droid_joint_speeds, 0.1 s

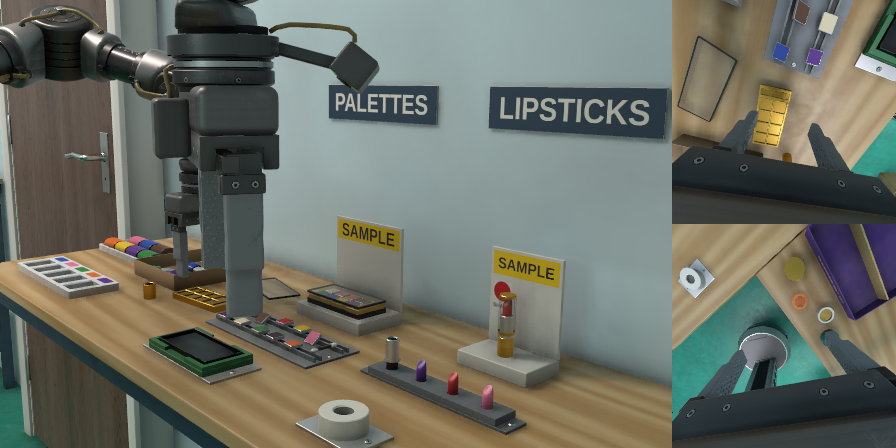R joints 140 38 -128 109 -75 34 153, 480 -323 1083, 0 0 -100, 0 -100 0, 110. L joints 115 43 -127 94 -69 17 -103, 545 390 912, 0 0 -100, -88 -48 0, 71. Torso joints 674. Camera 409 -807 1207, 28 94 -19, 96 -29 0

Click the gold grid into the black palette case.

[-0.01, 0.00, -0.01, -0.02, 0.00, 0.00, -0.02, 0.00, -0.20, 0.04, -0.05, -0.18, 0.14, -0.08, -0.17, 0.35, 0.000]
